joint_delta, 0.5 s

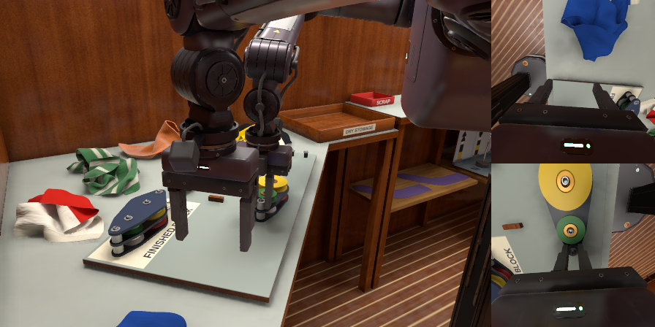R joints 97 -3 -114 92 -65 6 95, 388 73 59, 0 0 -100, -100 0 0, 17. L joints 123 76 -126 120 -82 4 42, 385 347 147, 0 0 -100, 100 1 0, 79. Torso joints 730. Base. Camera 223 736 416, 27 -89 -37, -96 -29 0

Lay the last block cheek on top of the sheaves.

R511505511508489508503515 B500500500
